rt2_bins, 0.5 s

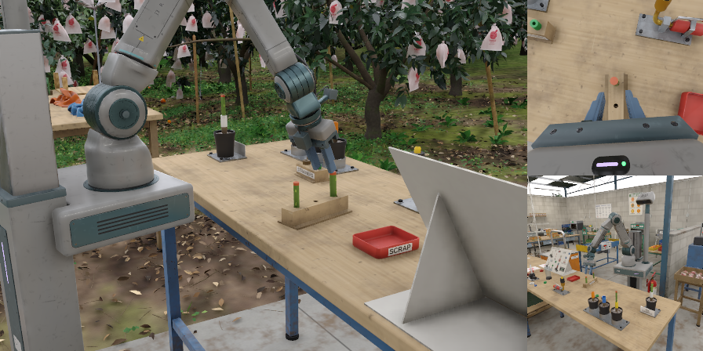R 460 -235 123, 42 3 -91, 9 -100 1, 37. Base. Camera -485 -1195 480, 60 75 -27, 78 -63 -2

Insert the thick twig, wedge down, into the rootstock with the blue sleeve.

0 140 128 116 128 128 128 177 128 128 128
